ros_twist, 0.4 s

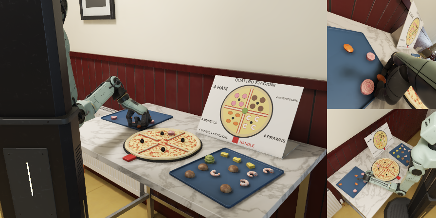R 467 -246 862, 0 0 -100, -9 -100 0, 9, tips 22 35 128, 24 73 129, 8 53 87, -13 48 77. Base. Camera -917 -423 1390, 96 4 -29, 3 -100 -1

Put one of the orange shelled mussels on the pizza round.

twist: {linear: {x: -0.001, y: 0.000, z: 0.041}, angular: {x: 0.00, y: 0.00, z: 0.00}}
gripper: {position: 0.000}
thumb: {thumb_x: -0.001, thumb_y: 0.007, thumb_z: 0.000}
index: {index_x: -0.001, index_y: -0.005, index_z: 0.003}
middle: {middle_x: 0.000, middle_y: 0.000, middle_z: -0.013}
ring: {ring_x: 0.000, ring_y: 0.000, ring_z: -0.006}
cmd_vel: {linear: {x: 0.000, y: 0.000}, angular: {z: 0.000}}
